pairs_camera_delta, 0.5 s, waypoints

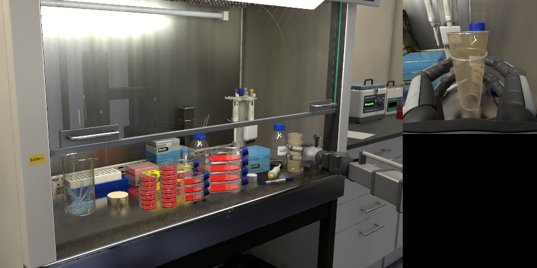R 390 65 1778, -47 -16 87, 88 -9 47, 48, tips 19 -33 146, 18 31 146, -18 31 146, -18 -32 146. Camera 1296, 1 -98 -19

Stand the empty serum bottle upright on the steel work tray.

position x=+0 y=+0 z=+0 rotation rx=+0.0 ry=+0.0 rz=-0.1 grip=+8 thumb thumb_x=+0 thumb_y=-5 thumb_z=+0 index index_x=+0 index_y=+4 index_z=+0 middle middle_x=+0 middle_y=+4 middle_z=+0 ring ring_x=+0 ring_y=-4 ring_z=+0
